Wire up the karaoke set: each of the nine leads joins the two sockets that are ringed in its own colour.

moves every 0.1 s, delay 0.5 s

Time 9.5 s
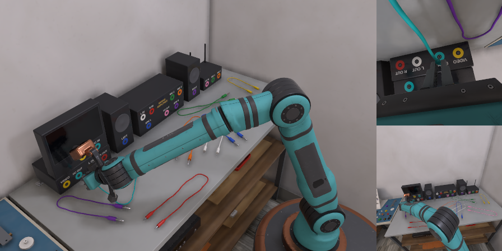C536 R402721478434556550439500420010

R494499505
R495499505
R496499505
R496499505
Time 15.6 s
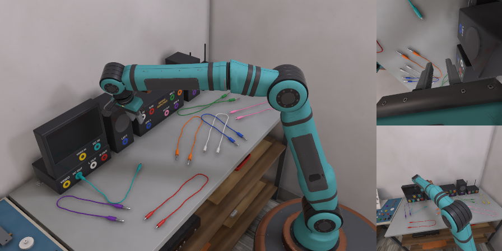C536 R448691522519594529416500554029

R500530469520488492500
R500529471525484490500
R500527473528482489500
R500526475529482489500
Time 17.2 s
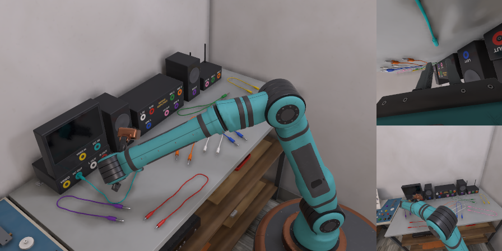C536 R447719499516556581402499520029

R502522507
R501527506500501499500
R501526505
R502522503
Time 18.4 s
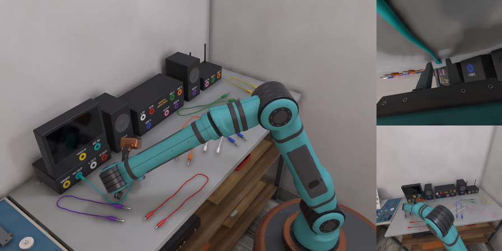C536 R447732501518556581402501521029

hold
hold
hold
hold
R500487496
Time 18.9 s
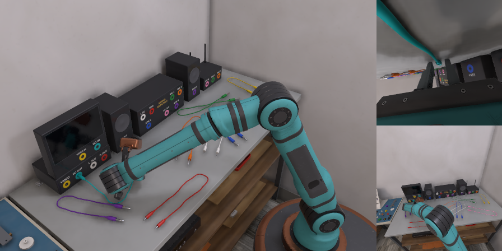C536 R447732501518556581402501521014

R499475492500499501500
R497460486500491501500
R495453484500483501500
R493452484500473500500
R491456486500467501500
R488459488501464501500
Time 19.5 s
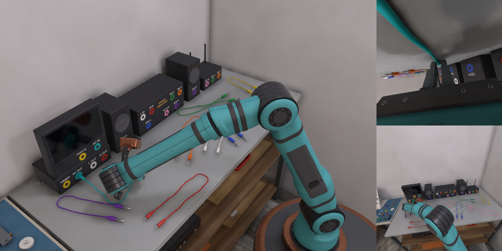C536 R447731501518556581402501521010

R486461490500463501500
R481464492500462501500
R477467494500462501500
R472471498500462501500
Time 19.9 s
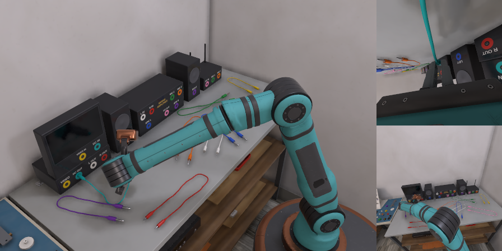C536 R444717496501556583400501501010

R468477502500463501500
R464486509500467501500
R463495513500473502500
R467504516500482501500
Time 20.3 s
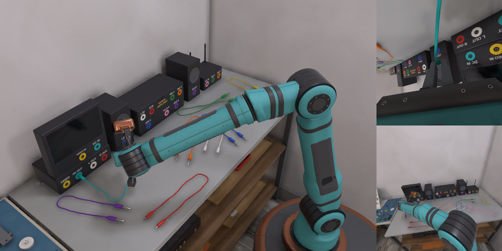C536 R439705493468556577408500461010

R474509515500490501500
R484508511
hold
hold
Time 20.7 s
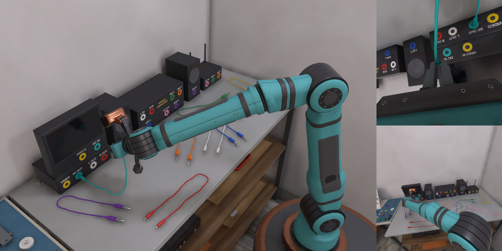C536 R428698494441556558430500429010

hold
hold
R500505501
R498512503
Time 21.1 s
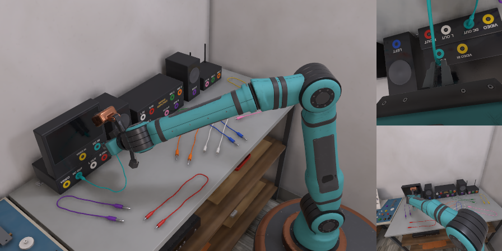C536 R420701498434555551439500421010

R496518504499500499500
R494520505
R493515507
R493509507
R493503507
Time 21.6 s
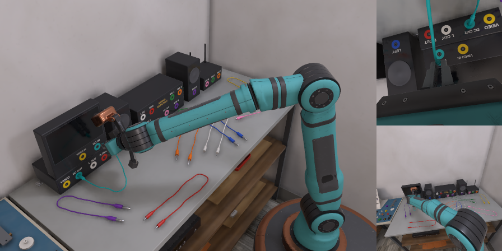C536 R419702498434555551439500421010

R493501506
R494499506
R495499505
R496498505
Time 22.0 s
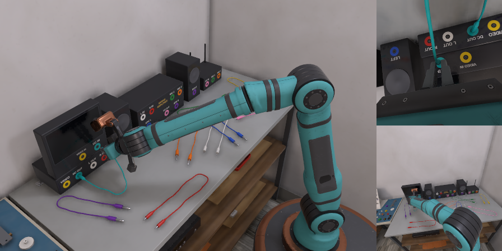C536 R417708500434556550439500421010

R496498505
R496499504
R495499505
R495500505
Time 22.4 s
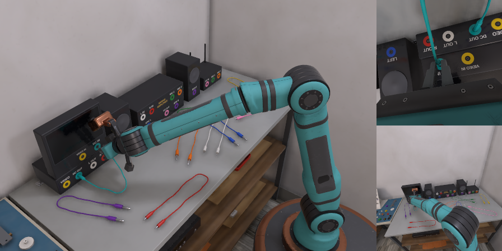C536 R414709502434556550439500421010

R494500505
R493500506
R493500506
hold
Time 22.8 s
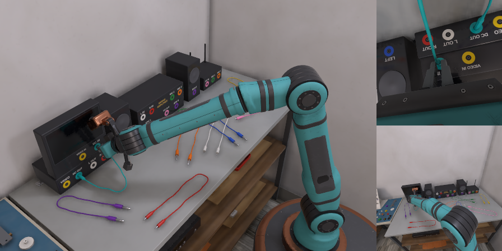C536 R413709503434556550439500421010

hold
hold
R497500503
R500499501
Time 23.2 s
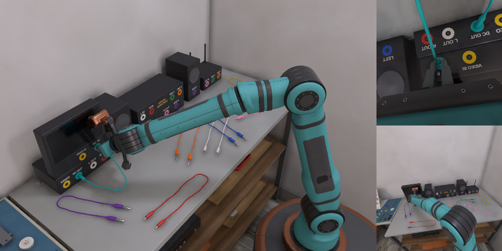C536 R412709504435557550439500421010

R501499500
R502498500
R502498500
hold
hold
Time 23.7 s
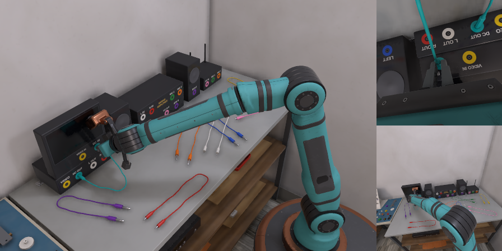C536 R412709504435557550439500421010

R502498501500500501519
hold
hold
hold
R504492497
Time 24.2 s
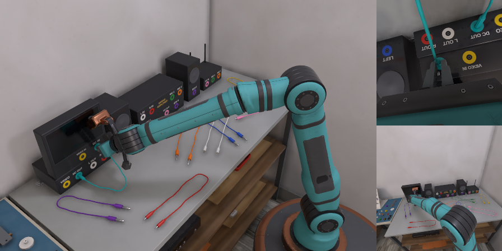C536 R412709504434556550439500421010

R510481493
R517472483499499497500
R524470470497497492500
R525478461493495485500
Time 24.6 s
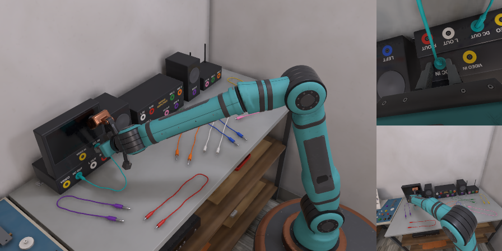C536 R412709504434556550439499421029

R523490458490492478500
R520501456487490472500
R518510454485488468500
R517516451483487466500
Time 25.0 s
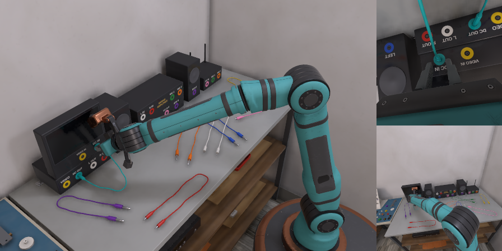C536 R415705502434556550439499421029

R517518450482487465500
R517521450482487465500
R517522451482487465500
R517524453483487466500
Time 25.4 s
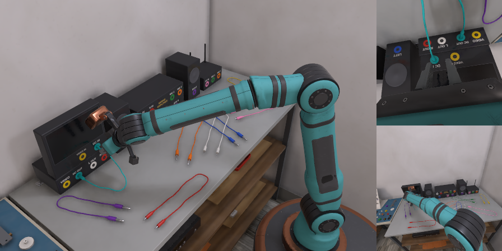C536 R422700489445573540445504416029

R517526454485488469500
R515528460488491476500
R511529470492495485500
R508524482496498492500
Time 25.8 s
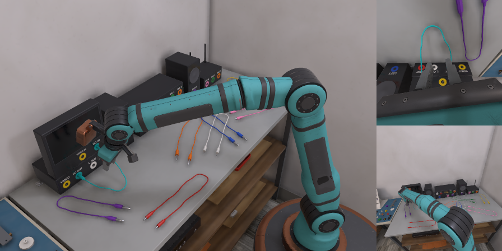C536 R427706473473595518460506409029

R504515492
hold
R501501499
hold
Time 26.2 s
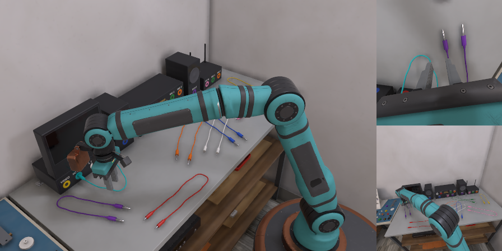C536 R432715458506600500474502403029

hold
R505508500
R508518499500501500500
R509525498
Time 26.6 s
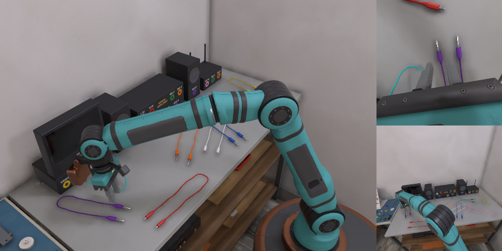C536 R433721454513599497476500403029

R508527498499501499500
R505524499
R503519500500501500500
R502511500
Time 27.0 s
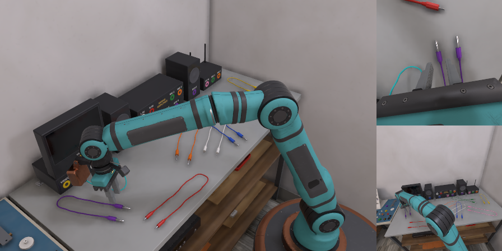C536 R433722453513599497476500403029

hold
R501501500500500500500
hold
hold
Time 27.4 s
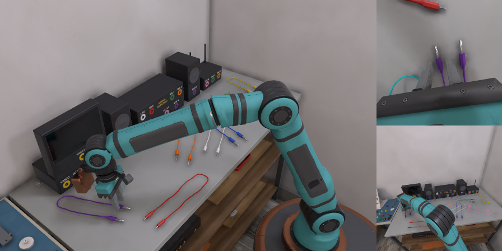C536 R436731453514599496475500403029

hold
R502498501500500500471
hold
hold
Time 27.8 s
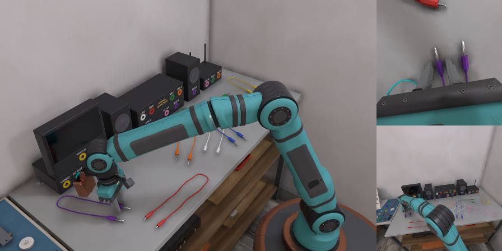C536 R436734453513599497474500403029

R501498500
hold
hold
R496485501
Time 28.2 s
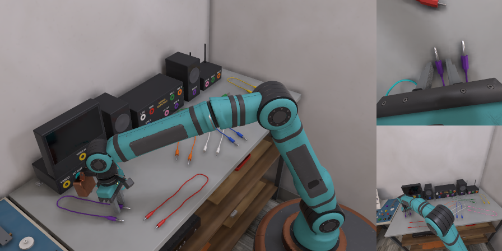C536 R436734453514599496474500403028

R490469503500500502500
R486449505499500506500
R485435506498499510500
R487425506498497513500
R490420505498495515500
R493418504499493516500
